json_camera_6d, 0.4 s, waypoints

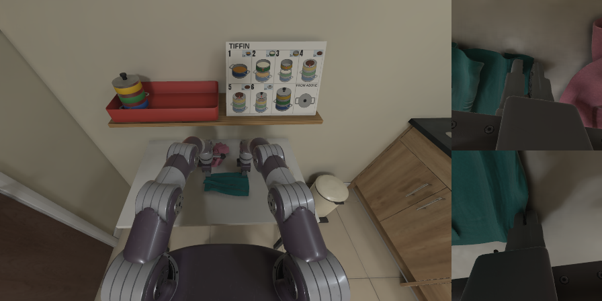R 106 131 983, 1 68 73, 0 -73 68, 2. L -101 132 974, -1 68 73, 0 -73 68, 11. Base. Head 0 48. Camera 833, 0 -67 -74
{"right": {"position": [0.106, 0.131, 0.983], "rotation": [-1.000, 0.006, 0.002, -0.003, -0.730, 0.684], "gripper": 0.002}, "left": {"position": [-0.101, 0.132, 0.974], "rotation": [-1.000, -0.002, -0.006, -0.003, -0.730, 0.684], "gripper": 0.011}, "base": [0.000, 0.000, 0.000], "head": [-0.001, 0.838]}

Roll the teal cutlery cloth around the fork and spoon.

{"right": {"position": [0.107, 0.134, 0.984], "rotation": [-1.000, 0.006, 0.002, -0.002, -0.728, 0.686], "gripper": 0.000}, "left": {"position": [-0.101, 0.128, 0.968], "rotation": [-1.000, -0.002, -0.006, -0.003, -0.744, 0.668], "gripper": 0.028}, "base": [0.000, 0.000, 0.000], "head": [-0.002, 0.838]}
